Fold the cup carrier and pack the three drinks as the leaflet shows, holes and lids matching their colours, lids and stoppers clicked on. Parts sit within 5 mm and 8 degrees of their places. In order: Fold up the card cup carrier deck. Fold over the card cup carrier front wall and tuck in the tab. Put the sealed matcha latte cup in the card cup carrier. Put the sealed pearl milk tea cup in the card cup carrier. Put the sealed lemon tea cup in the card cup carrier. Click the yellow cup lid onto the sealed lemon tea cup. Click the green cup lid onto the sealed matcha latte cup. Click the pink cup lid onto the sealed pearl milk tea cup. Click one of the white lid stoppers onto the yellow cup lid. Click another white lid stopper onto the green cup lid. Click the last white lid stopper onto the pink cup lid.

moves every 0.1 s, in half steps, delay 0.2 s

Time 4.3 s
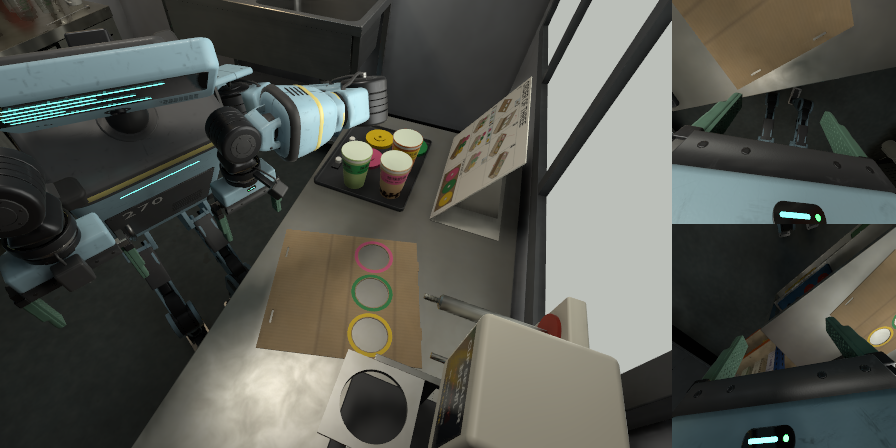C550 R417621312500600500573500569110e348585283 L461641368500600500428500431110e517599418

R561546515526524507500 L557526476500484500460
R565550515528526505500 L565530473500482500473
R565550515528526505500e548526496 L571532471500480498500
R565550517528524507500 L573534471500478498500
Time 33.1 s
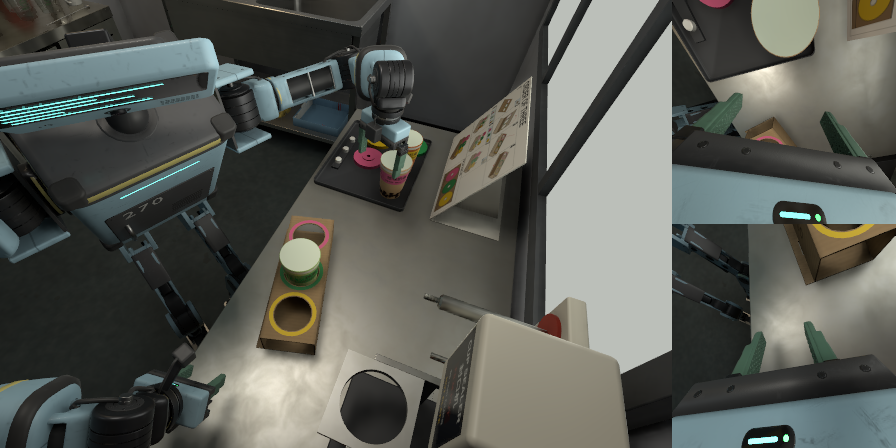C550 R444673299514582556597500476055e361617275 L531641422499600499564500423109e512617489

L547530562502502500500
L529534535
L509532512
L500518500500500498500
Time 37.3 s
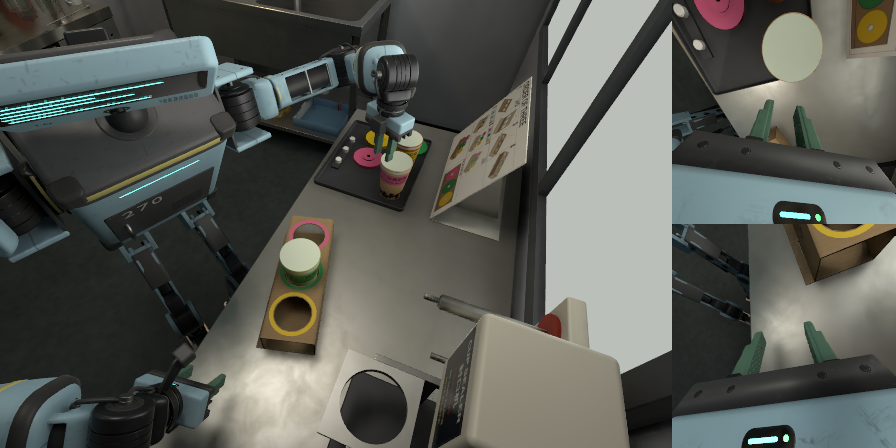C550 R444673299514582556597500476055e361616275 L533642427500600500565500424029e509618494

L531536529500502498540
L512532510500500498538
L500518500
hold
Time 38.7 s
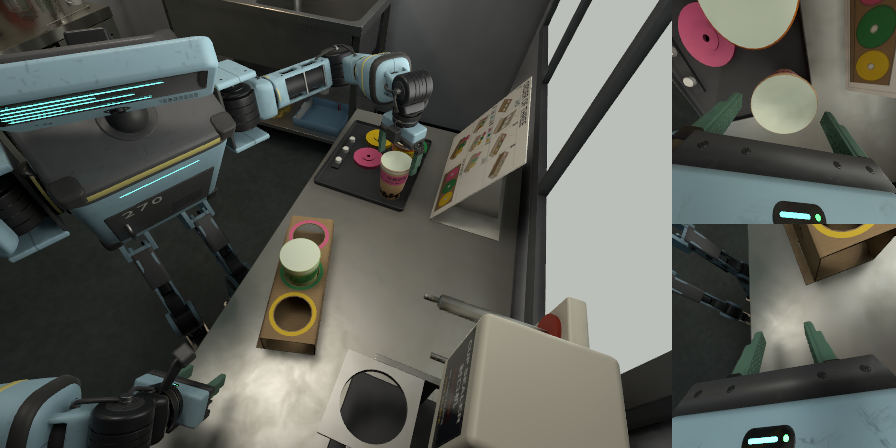C550 R444673299514582556597500476055e361616275 L545657438500600500563500422110e504621500

hold
hold
hold
L500500500500500500460
L500500500500500500460
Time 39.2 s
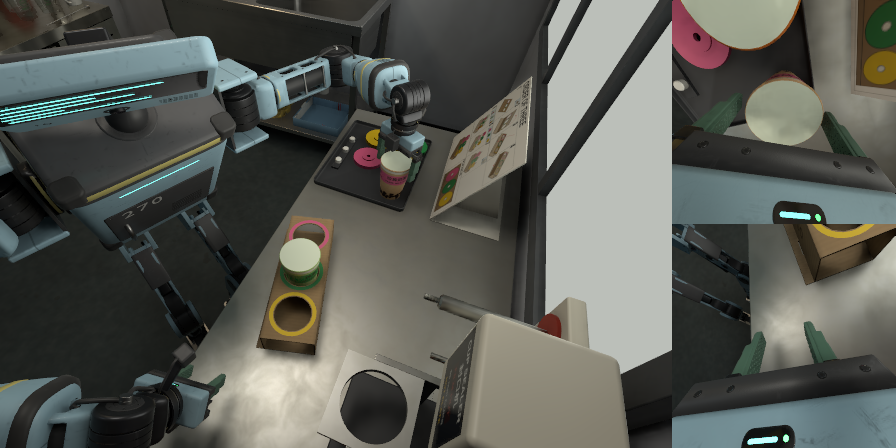C550 R444673299514582556597500476055e361616275 L545661438500600500563500422110e503621501

L500500500500500500460
L500500500500500500460
L500500500500500500490
L500500500500500500490
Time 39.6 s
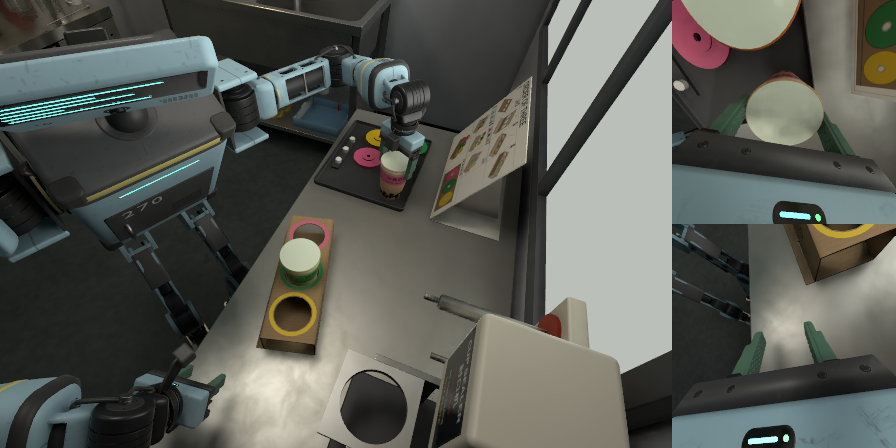C550 R444673299514582556597500476055e361616275 L545661438500600500563500422089e503621501

L500490500500500500490
L500474500
L492454492
L479438477
L460434460500498500500
L442444446
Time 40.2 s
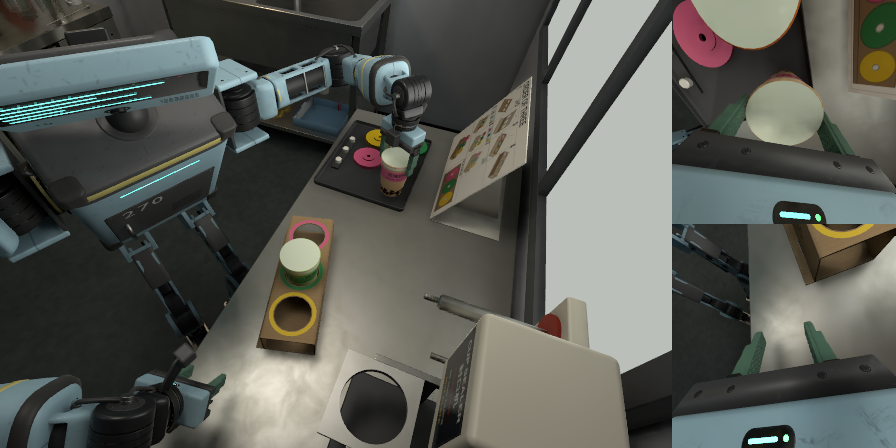C550 R444673299514582556597500476055e361616275 L545658438500600500563500423089e504620500

L431456435500498500500
L425464433500496500500
Re500500498 L425468431e528478457
L425472431498496500500e526470451
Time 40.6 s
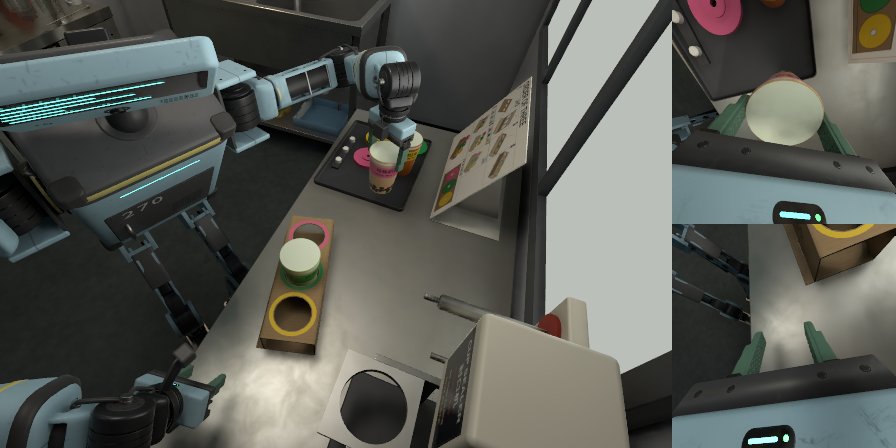C550 R444673299514582556597500476055e361616275 L533645427500600500564500423089e509618494

L423474429e528470443
L423478429500498500500
L423480429500496500500
L423486429
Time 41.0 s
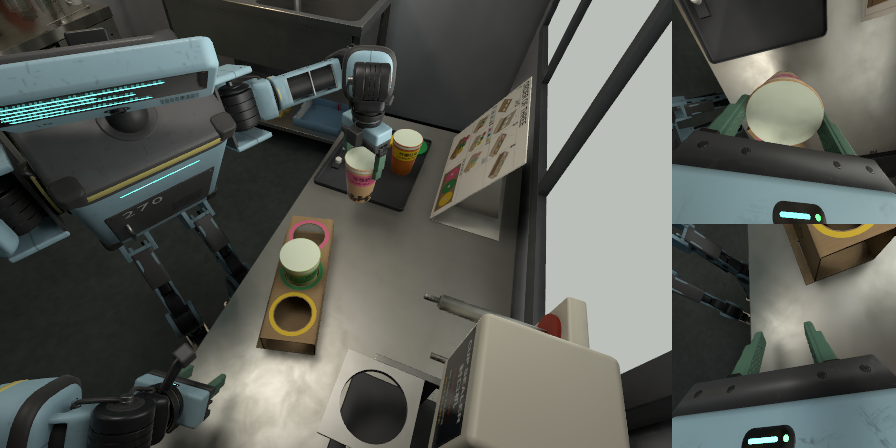C550 R444673299514582556597500476055e361616275 L516639412500600500566500425089e515613483

L421490429498498502500
L421494429500498502500
L429504435500496500500e511472418
L442520446e507484432
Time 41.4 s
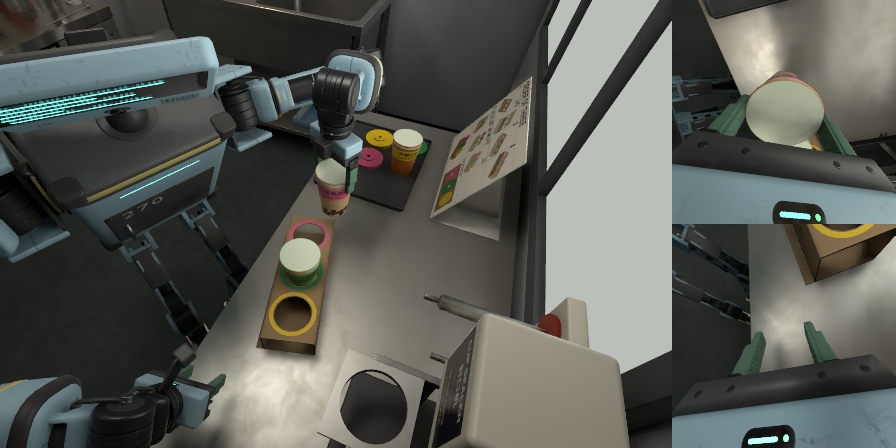C550 R444673299514582556597500476055e361616275 L502637399500600500568500426089e521607466

L461528464e504496454
L483528485e503506480
L496520498e502508500
Le502506504
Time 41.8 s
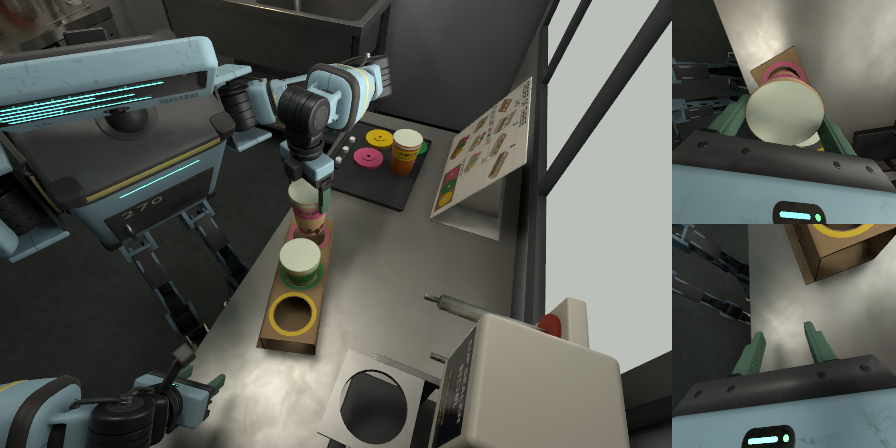C550 R444673299514582556597500476055e361616275 L487640385500600500569500428089e523604450

hold
hold
hold
L500514498
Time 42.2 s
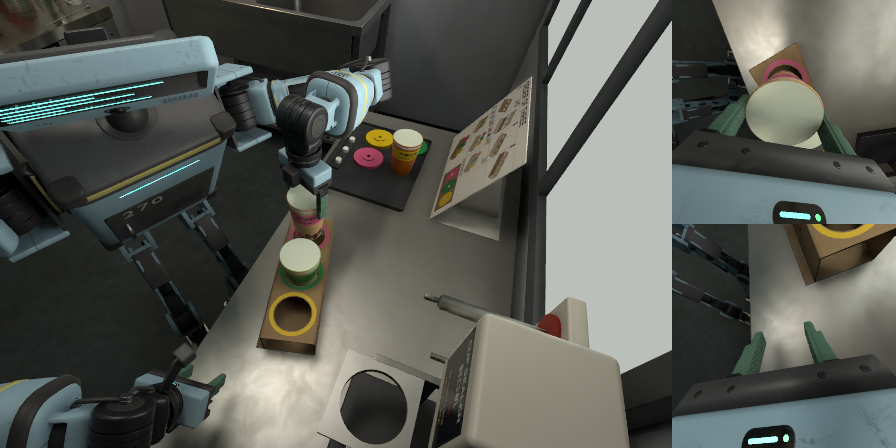C550 R444673299514582556597500476055e361616275 L487643385500600500569500428089e523605450

L498534496
L498550498
L500558500e504522506
L500556502e502520504
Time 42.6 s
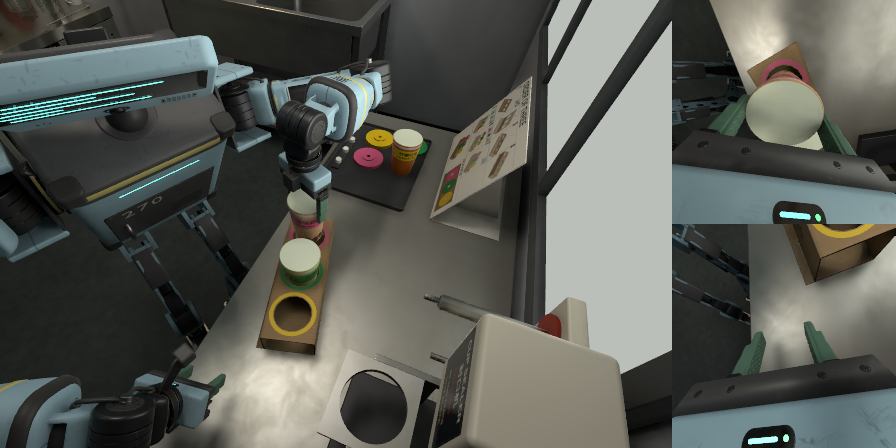C550 R444673299514582556597500476055e361616275 L487647384500600500569500428089e523607450

L500546502e502520502
L500534502e502516502
L500522500
hold
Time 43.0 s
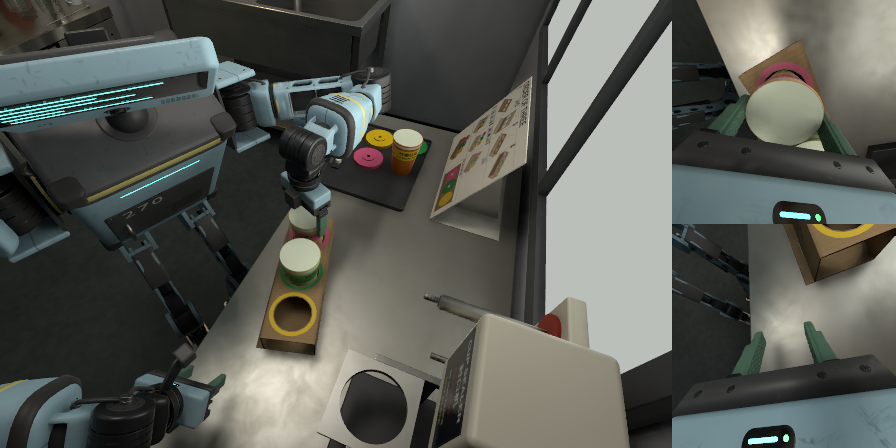C550 R444673299514582556597500476055e361617275 L487658384500600500569500428089e524612451

L500506500
hold
hold
L500498500
hold
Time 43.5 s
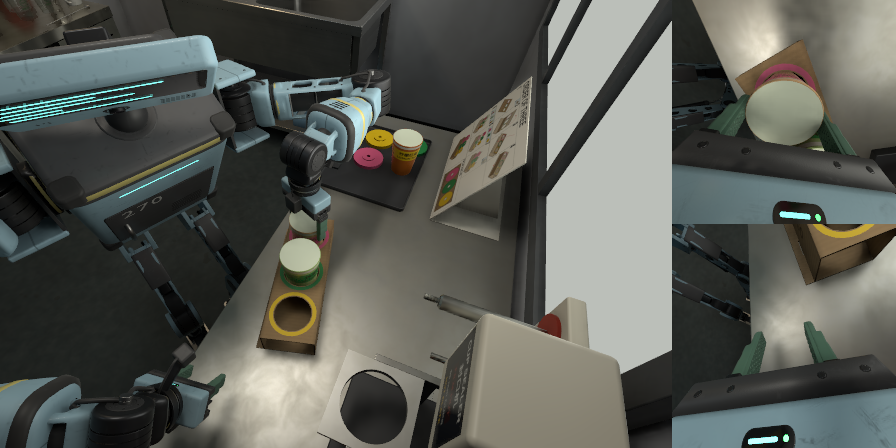C550 R444673299514582556597500476055e361616275 L487662384500600500569500428089e524613451

hold
hold
L500496500
hold
hold
hold
L500500500500500500521
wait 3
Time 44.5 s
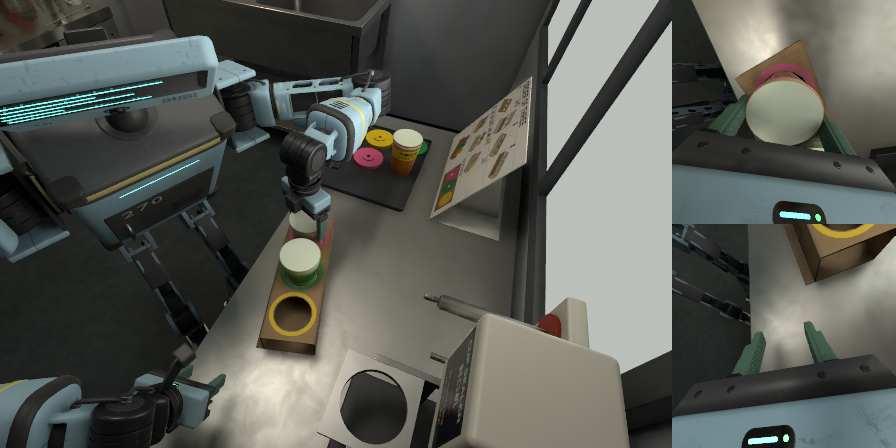C550 R444673299514582556597500476055e361616275 L487662384500600500569500428091e524613451

L500496500
L500482500
L502462504
L515442517
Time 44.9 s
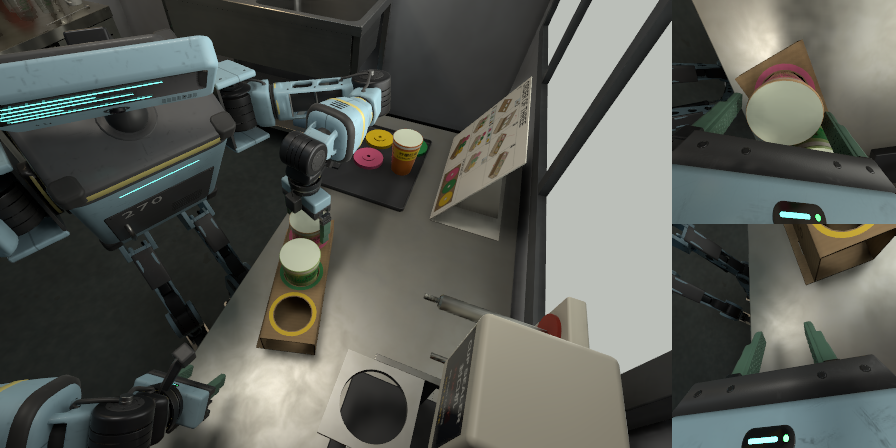C550 R444673299514582556597500476055e361616275 L487662384500600500569500428110e524613451

L531434535
L548444556500502500500
L561460571
L569472579500502500500
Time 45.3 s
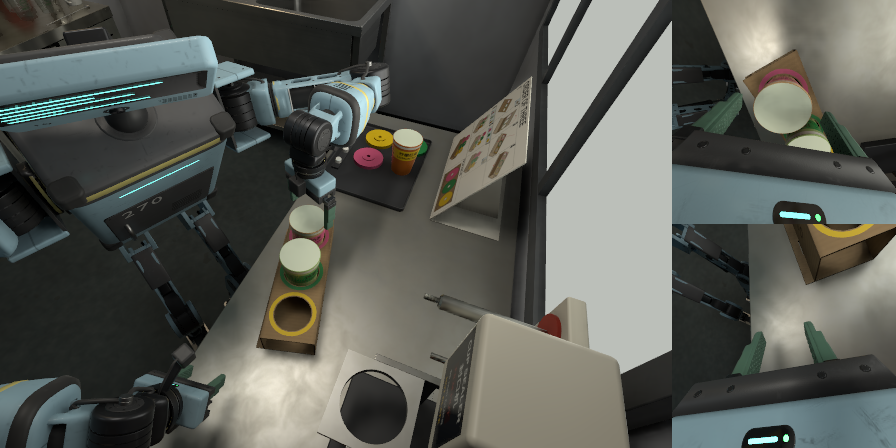C550 R444673299514582556597500476055e361616275 L490650388500600500569500428110e523610456

L571478579502502500500
L571482579502502500500
L571486579502502500500
L571490581502502500500
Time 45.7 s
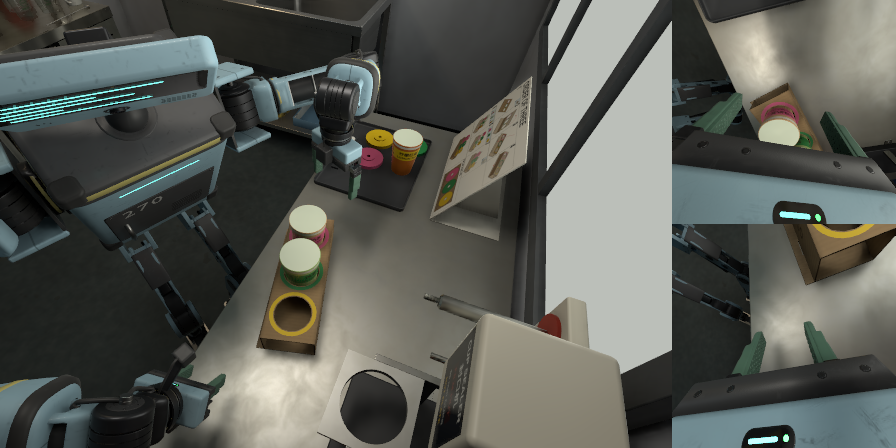C550 R444673299514582556597500476055e361616275 L502644403500600499568499427110e518613476

L571494581500502500500
L571496581500502498500
L569496579502502498500
L559498569
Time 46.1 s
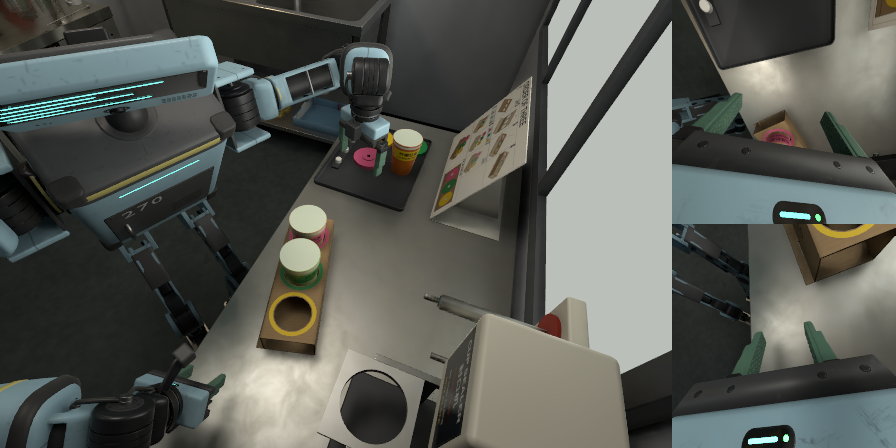C550 R444673299514582556597500476055e361616275 L519641422499600499567500425110e510617492

L552502558502502500500
L550502554
L557504564500502498500
L567508577500502498500
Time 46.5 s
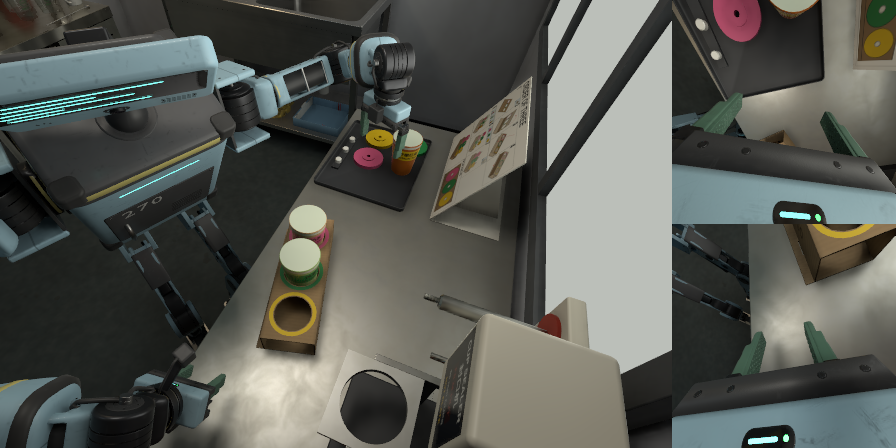C550 R444673299514582556597500476055e361616275 L533640438499600500565500424110e504619500

L569512581500504500500
L567518577
L557526566502502498500
L544534550
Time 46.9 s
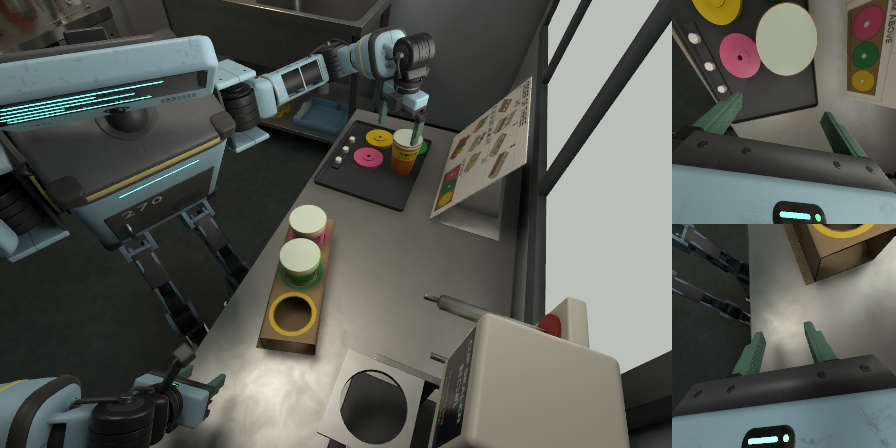C550 R444673299514582556597500476055e361616275 L546642453499600499564500423110e500620504

L525534527
L508528508
L500516500
hold
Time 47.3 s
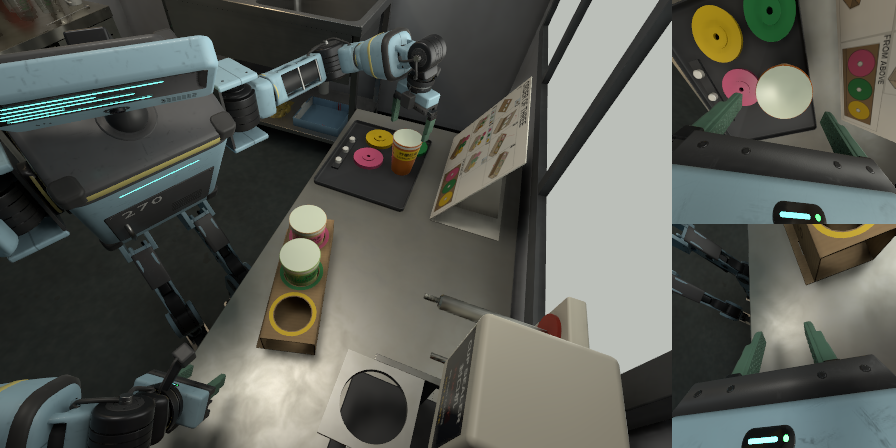C550 R444673299514582556597500476055e361616275 L556648464500600500563500422110e498620506

hold
hold
L502508502
L504518504
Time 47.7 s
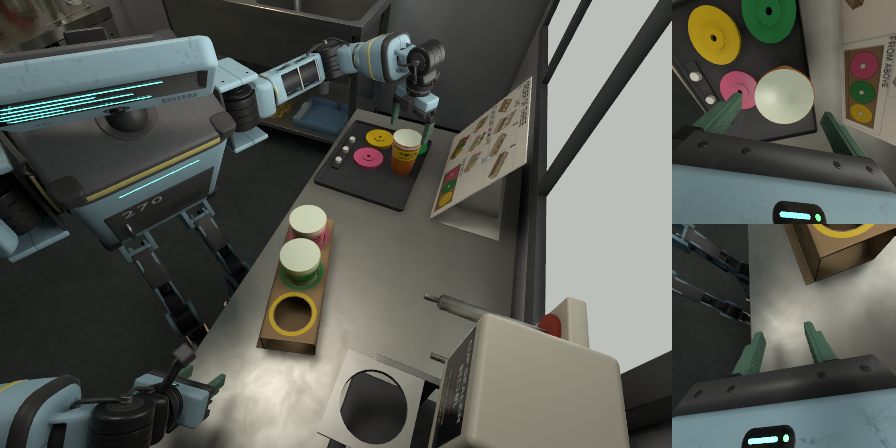C550 R444673299514582556597500476055e361616275 L556650464500600500563500422110e497620507

L504534506
L502544502
L500544500
L500534500
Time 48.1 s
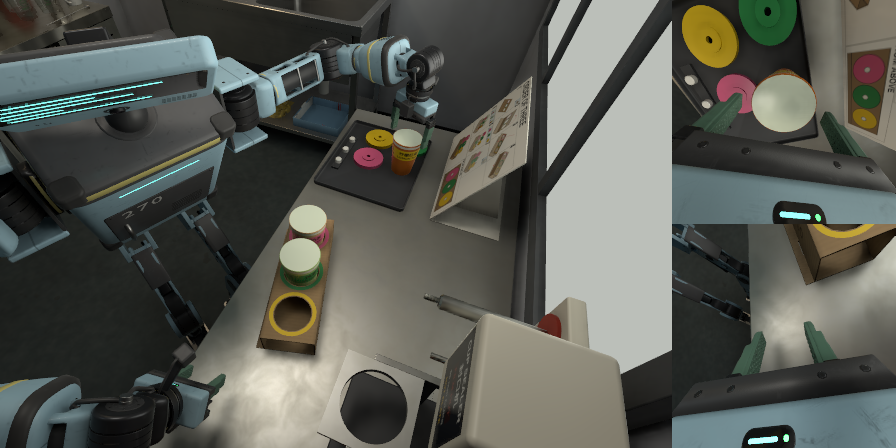C550 R444673299514582556597500476055e361616275 L556655465500600500563500422110e496620508

L500518500
hold
hold
L500500500500500500460
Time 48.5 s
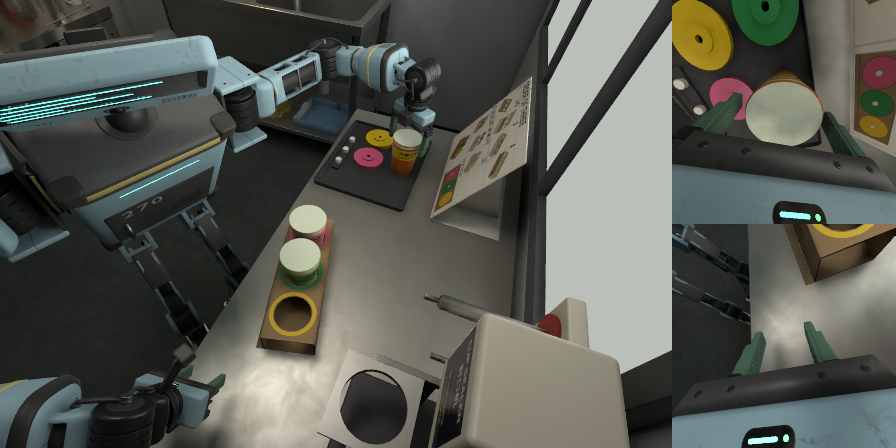C550 R444673299514582556597500476055e361616275 L556661465500600500563500422110e495620509

L500500500500500500460
L500500500500500500460
L500500500500500500460
L500500500500500500490
L500500500500500500490
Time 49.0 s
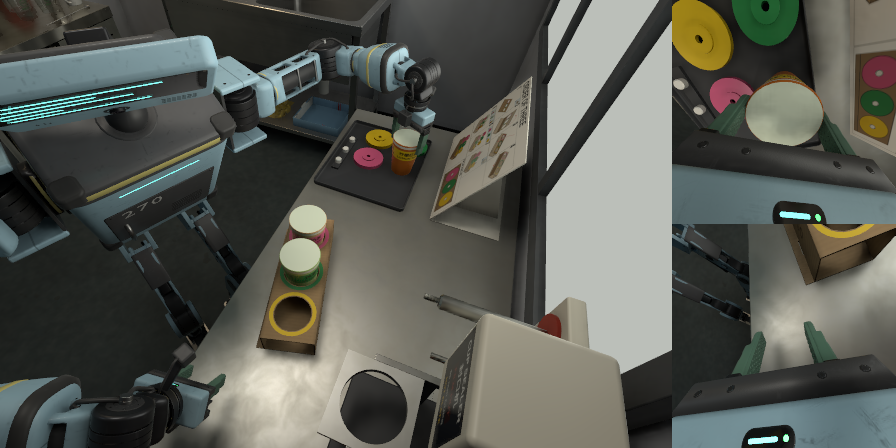C550 R444673299514582556597500476055e361616275 L556661465500600500563500422090e495620509

L500496500500500500490
L500480500
L500462494
L505450468
L511446436
L502452412500498500500
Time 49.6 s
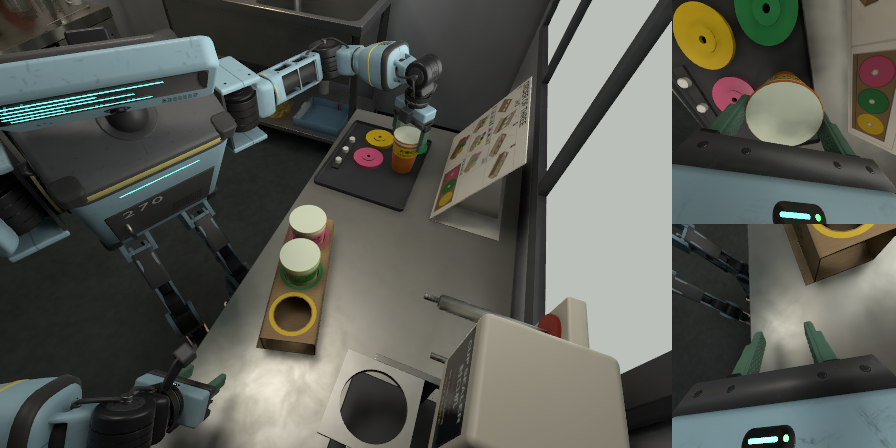C550 R444673299514582556597500476055e361616275 L556658465500600500563500422089e496620508

L486462397
L474470395
L470474395500498500500
L466478394
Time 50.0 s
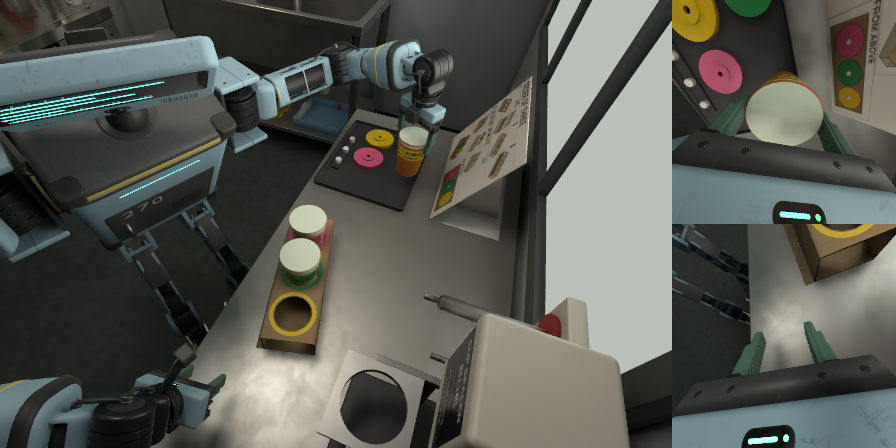C550 R444673299514582556597500476055e361616275 L556648448500600500564500423089e505619498

L462480394
Re498500500 L460480396498498500500e533490437
L458480396e533488433
L456482398e531490427
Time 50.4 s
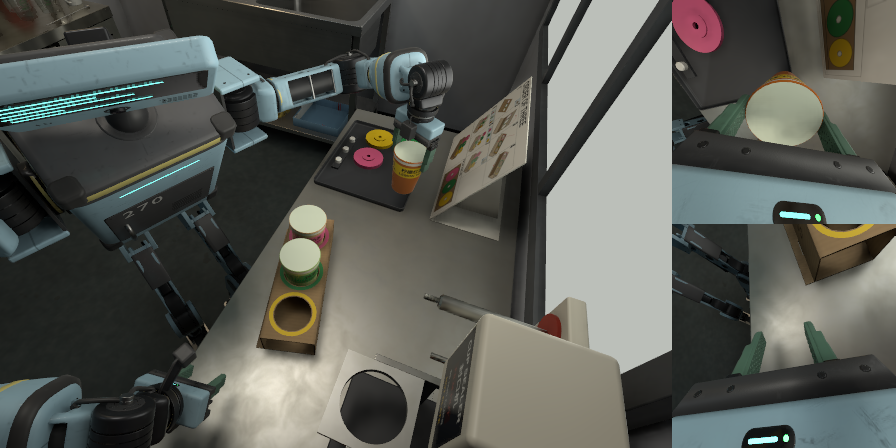C550 R444673299514582556597500476055e361616275 L549644425500600501565501424089e514619485

L456484398500498498500e529488423
Re500498500 L454484398e521474425
L452486400e513458424
L452486402e509456424
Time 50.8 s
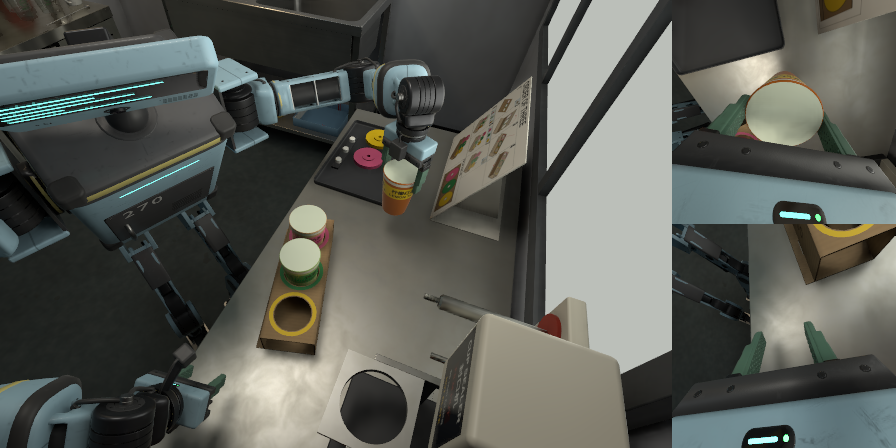C550 R444673299513582556597500476055e361617275 L541641405500600500565500424089e521616470

L450486404500498500500e505462420
L446486404e502470416
L446488404e498476414
L444490404498498500500e489464417
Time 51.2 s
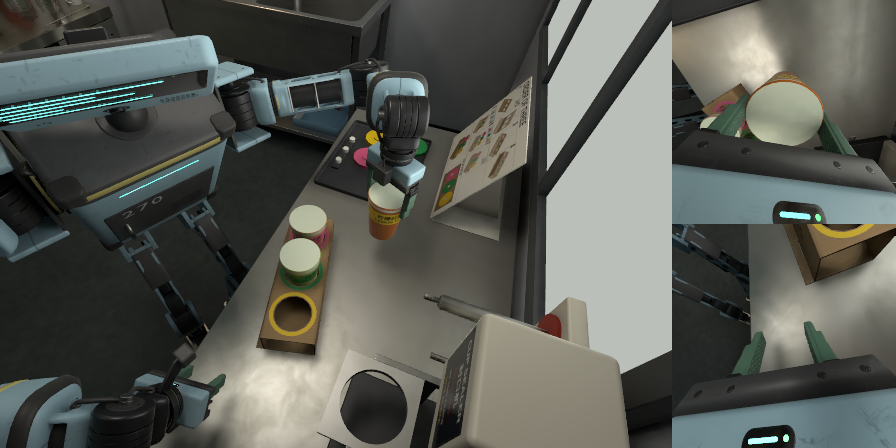C550 R444673299514582556597500476055e361617275 L530638381500600500566500425089e523608452

L440492407e484464415
L438492409500498498500e480476413
L436492411e476484411
L430496415e472488415
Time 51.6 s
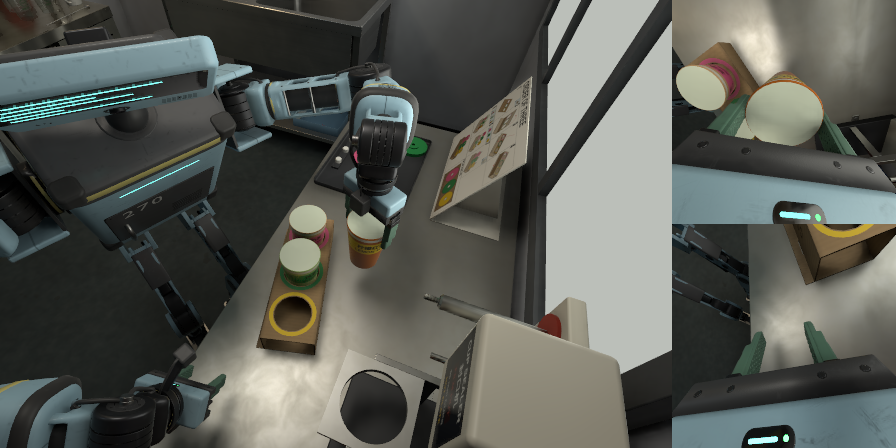C550 R444673299513582556597500476055e361617275 L517637360499600500567501426089e522601433

L425500419498498500500e467488419
L417502426
L412508440
L413512466500498500500
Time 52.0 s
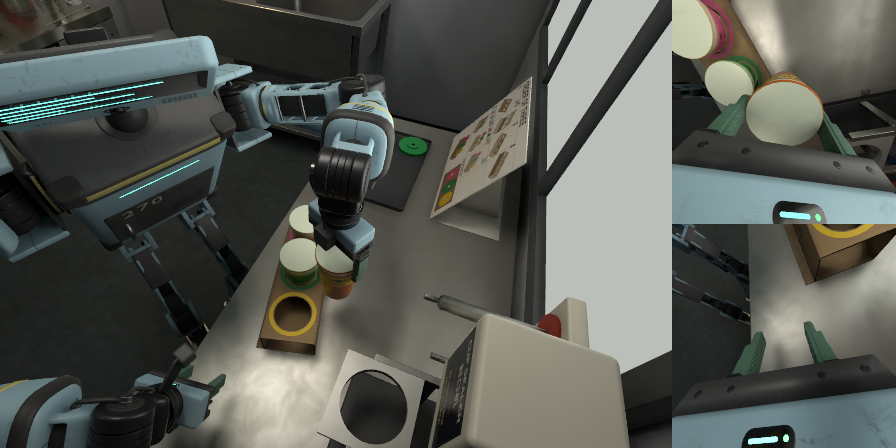C550 R444673299514582556597500477055e361616275 L502637341500600500568500427089e515598414

L422518491
L452522502
L482522503
L498512502
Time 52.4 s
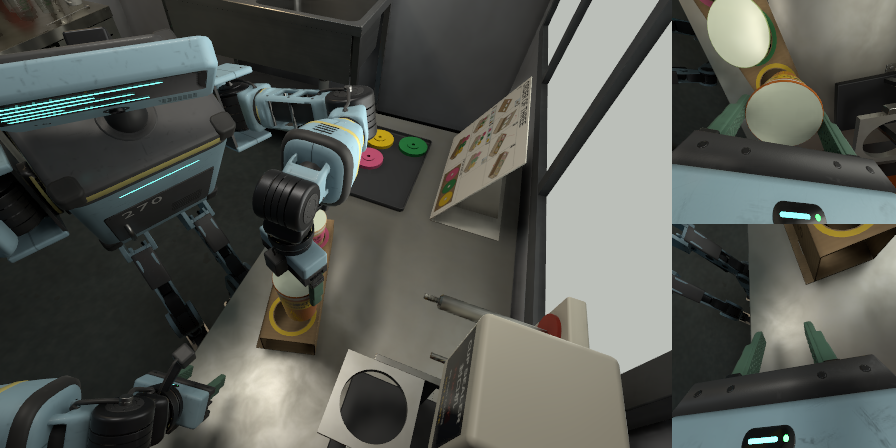C550 R444673299514582556597500476055e361617275 L486639332500600500569500428089e510598403

L502502502
hold
hold
L498514500
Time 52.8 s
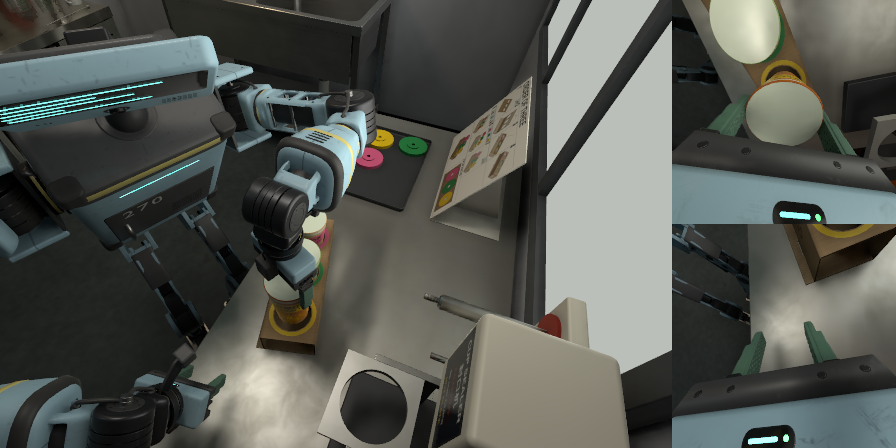C550 R444673299514582556597500476055e361617275 L482643332500600500569500428089e510600402

L496532500
L498550500
L498558500e506522500
L498556500
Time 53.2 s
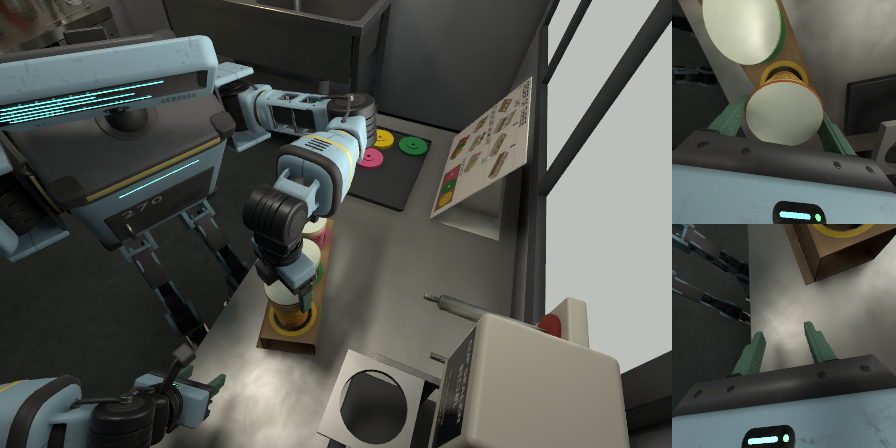C550 R444673299514582556597500476055e361617275 L481649332500600500569500428089e511602402

L500546500
L500534502
L500520502
L500508500
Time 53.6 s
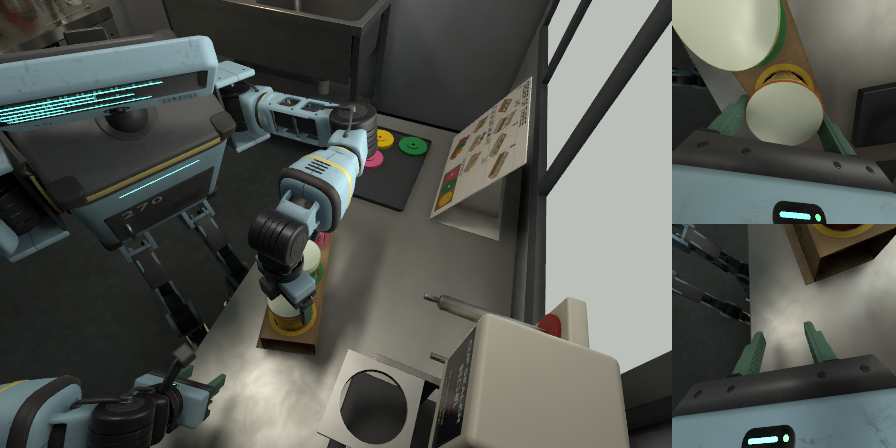C550 R444673299514582556597500476055e361617275 L481661332500600500569500428089e512607402

hold
hold
L498506500498500498521
L498504500
L500504500500500500500
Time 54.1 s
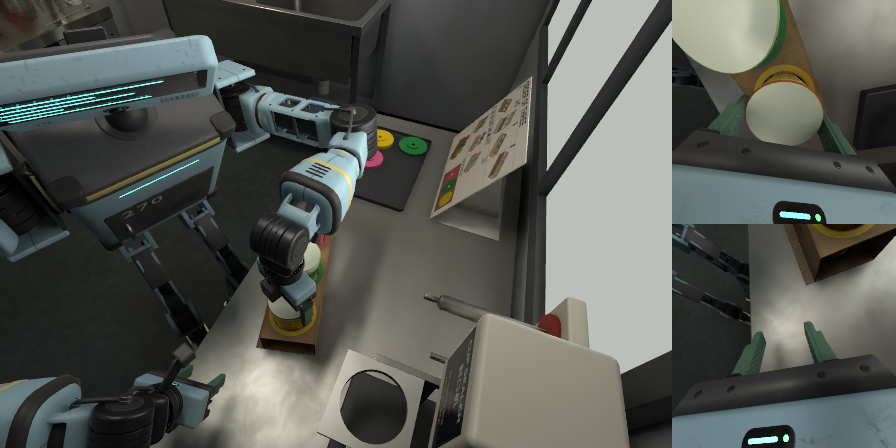C550 R444673299514582556597500476055e361617275 L481662332499600500569501428089e512609402

L500498500
L500478500
L502454502
L516434509
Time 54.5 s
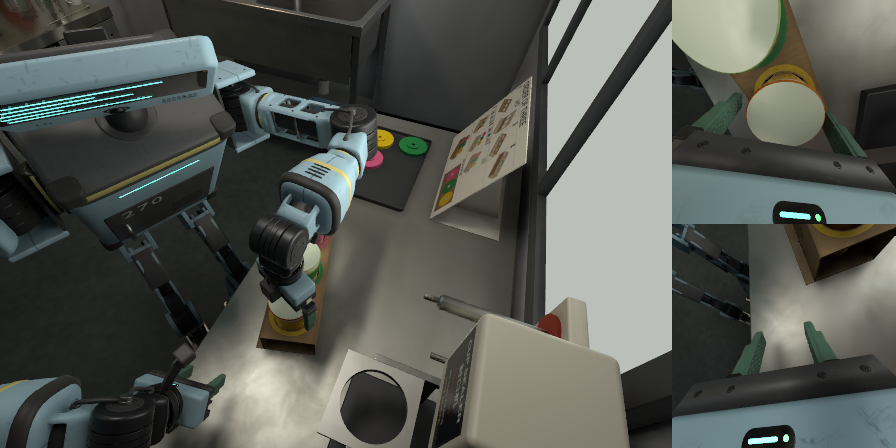C550 R444673299514582556597500476055e361617275 L481662332500600500569500428110e512609402

L533426521
L544436548500502500500
L549454572
L548470588e534488592
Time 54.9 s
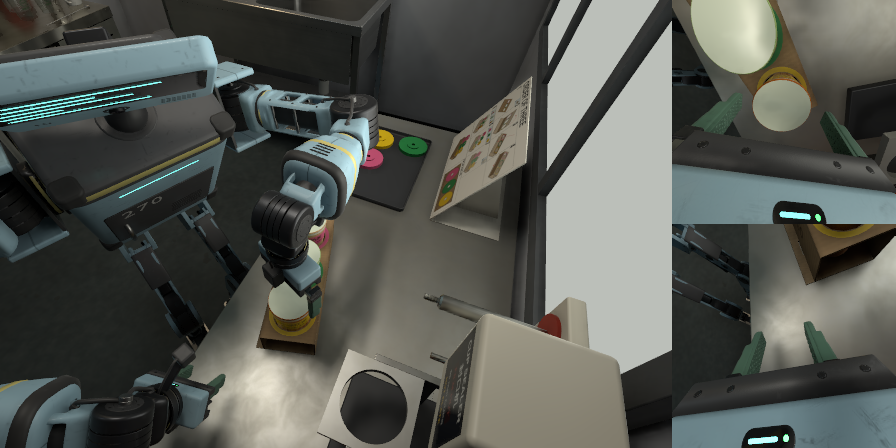C550 R444673299514582556597500476055e361617275 L483651334500600500569500428110e513603405

L546480594e530492595
L542488596502502500500
L540494598
L538498600
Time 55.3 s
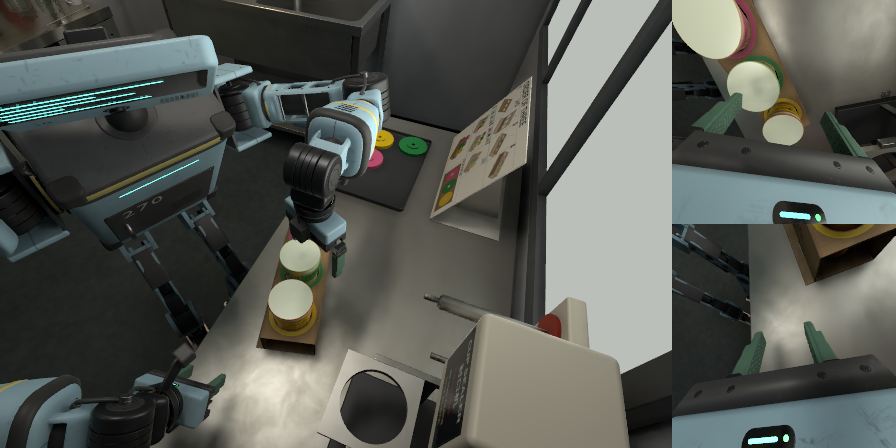C550 R444673299514582556597500476055e361617275 L495641353500600499569499427110e519600424

L538502602500502502500
L536504602
L536506600e494520604
L536508600e486520603
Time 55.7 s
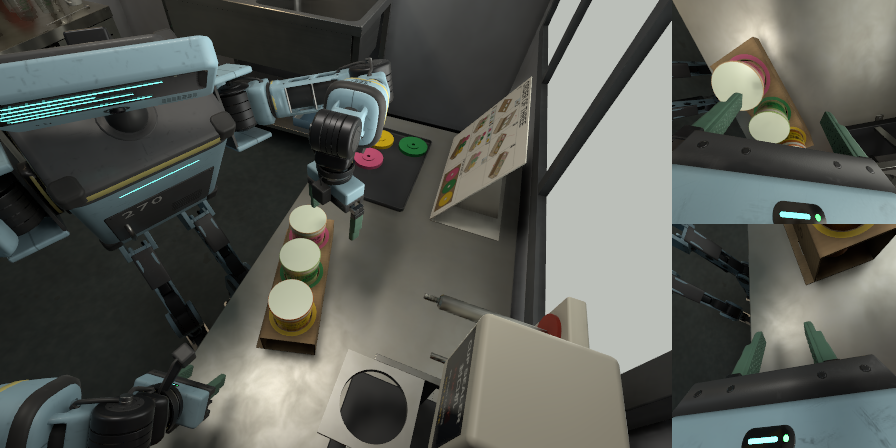C550 R444673299514582556597500476055e361617275 L502641372501600499568499426110e523604447

L534510602502502500500e480526601
L534512602e472528601
L534514600
L532514601
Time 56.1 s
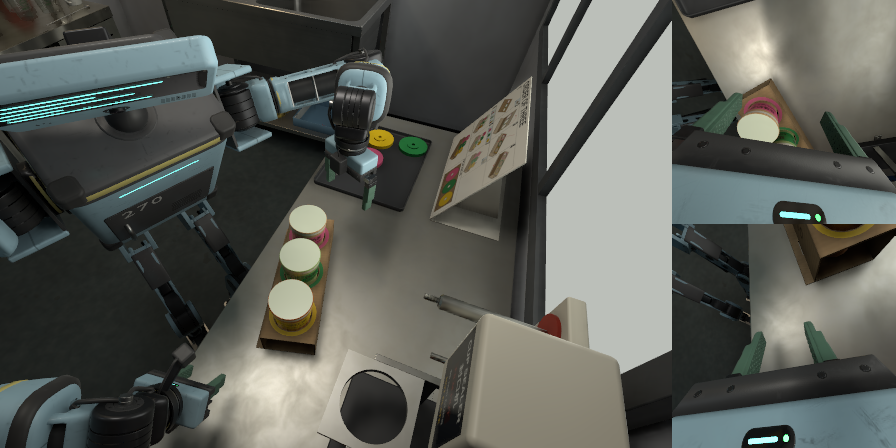C550 R444673299514582556597500476055e361616275 L511643397500600499567499426110e520609470

L532516601502502500500
L532518601
L532518599
L532520601
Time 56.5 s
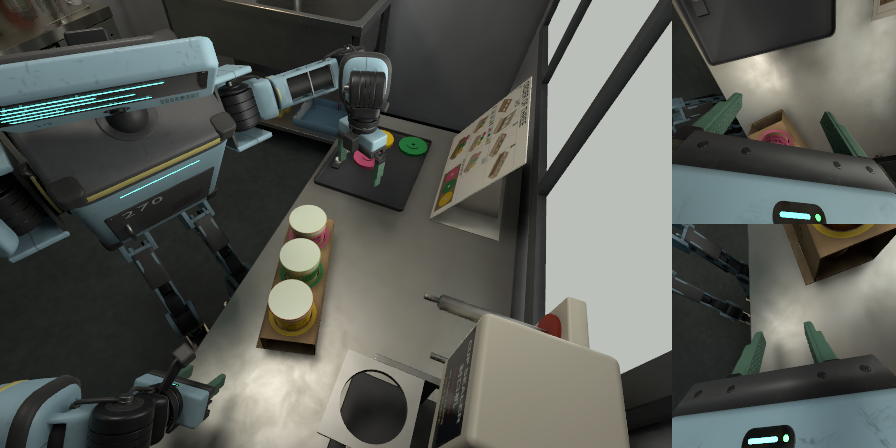C550 R444673299514582556597500476055e361617275 L518646419500600499566500425110e511616491

L532522601500502500500
L532522599
L530524599
Re500500500 L528526599502502500500e432494547
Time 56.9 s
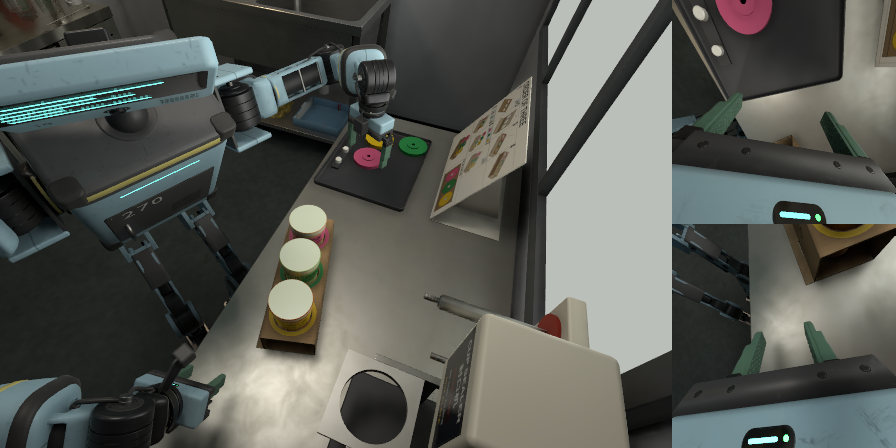C550 R444673299514582556597500476055e361617275 L525651441500600499565499424110e497623507

L528528599e432474543
L528530601e432458537
L530530601e443464528
L528530599500502500500e455486520
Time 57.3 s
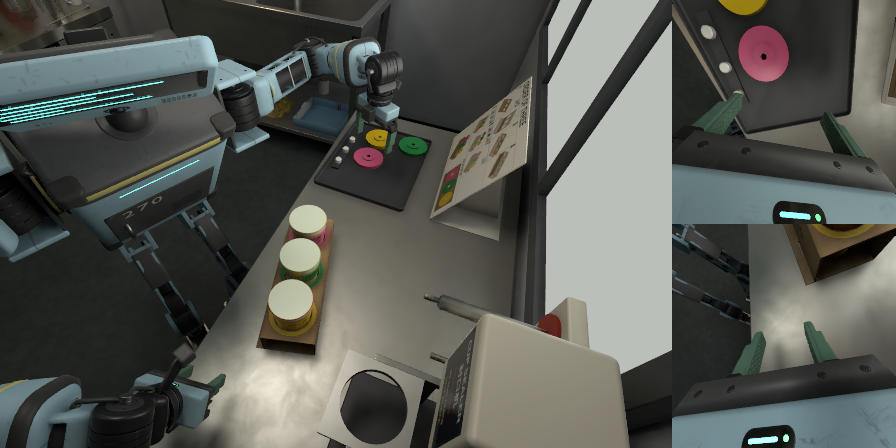C550 R444673299514582556597500476055e361617275 L531656462500600500564500423110e482622518

L528534597e465498515
L526542595502502500500e474504511
L524546591
L521548575
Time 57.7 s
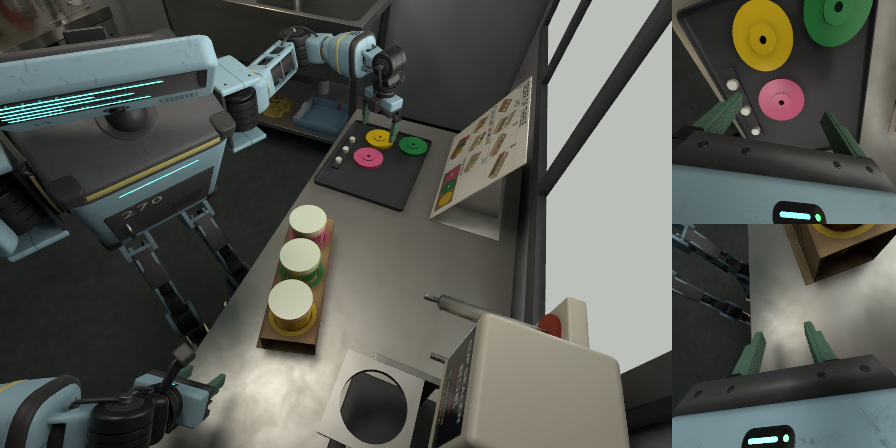C550 R444673299514582556597500476055e361617275 L537663484500600499564499423110e472618522

L514550557
L507544530
L502532510
L500518500
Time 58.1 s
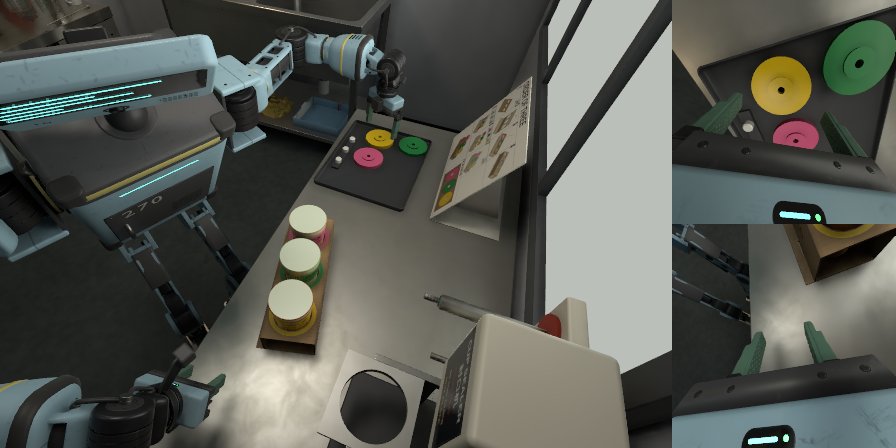C550 R444673299514582556597500476055e361617275 L541672499499600500563500422110e469618524

L500506498500502498500e500508500
hold
L500498500500500500500
L502502500
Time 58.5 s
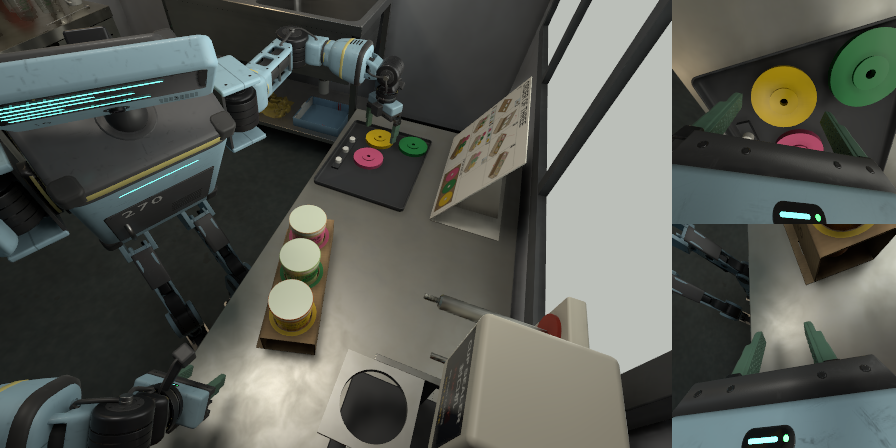C550 R444673299514582556597500476055e361617275 L542678502500600500563500422110e469619524

L502518500
L502534502
L502534502
L500526500
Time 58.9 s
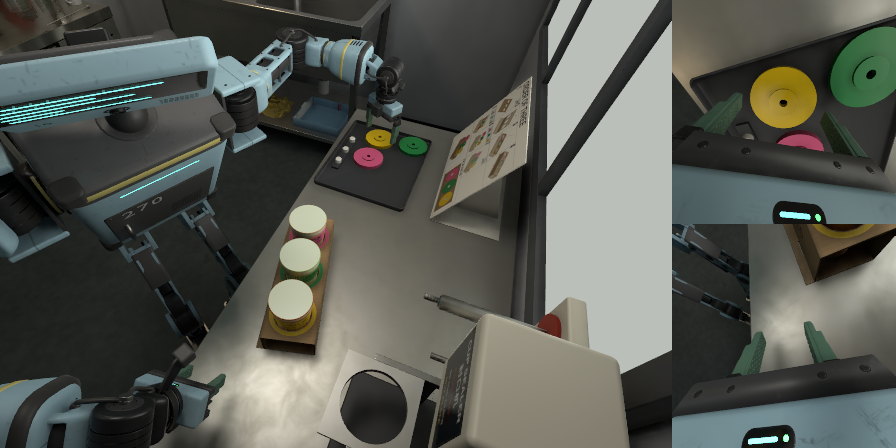C550 R444673299514582556597500476055e361617275 L542679502500600500563500422110e469620524

L500514500
hold
hold
L500498500500500500460
